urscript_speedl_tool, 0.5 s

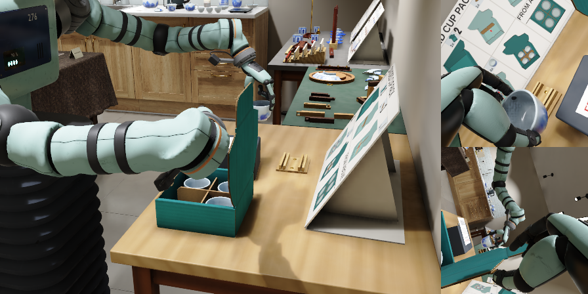R -8 294 760, 38 67 63, -28 -57 77, 19, tips 13 17 104, 13 62 105, 5 37 63. L 99 365 1205, 3 100 1, -83 2 55, 34, tips 13 -8 104, 13 -71 105, 5 -38 53. Base. Camera 521, 0 37 93, 100 1 0

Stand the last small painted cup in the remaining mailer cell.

speedl(in_tool([0.000, 0.000, -0.001, 0.00, 0.00, 0.00]), a=5) # right
rq_move(193) # right
set_thumb([0.000, 0.000, 0.000]) # right
set_index([0.000, 0.000, 0.000]) # right
set_middle([0.000, 0.000, 0.000]) # right
speedl(in_tool([0.234, -0.016, -0.020, 0.00, 0.01, 0.23]), a=5) # left
rq_move(194) # left
set_thumb([0.000, 0.000, 0.000]) # left
set_index([0.000, 0.000, 0.000]) # left
set_middle([0.000, 0.000, 0.000]) # left
set_base([0.000, 0.000, 0.000])
